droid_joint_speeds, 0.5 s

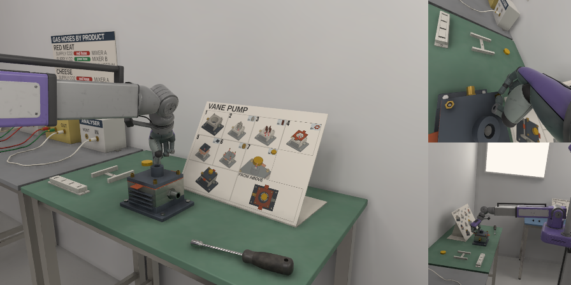R joints -6 83 172 28 -65 -60, 729 160 916, -5 -6 -100, 52 85 -8, 0, tips 18 38 104, 20 56 103, 6 35 82, -8 30 75, -17 31 67. Torso joints 700. Base. Camera 192 -652 1235, 67 70 -25, 72 -69 -1

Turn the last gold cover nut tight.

[-0.30, -0.04, -0.087, -1.49, 0.37, 2.87, 1.00, 0.000, 0.000, 0.000, 0.000, 0.000, 0.000, 0.000, 0.000, 0.000, 0.000, 0.000, 0.000, 0.000, 0.000, 0.000, 0.000, 0.000, 0.000, 0.000]
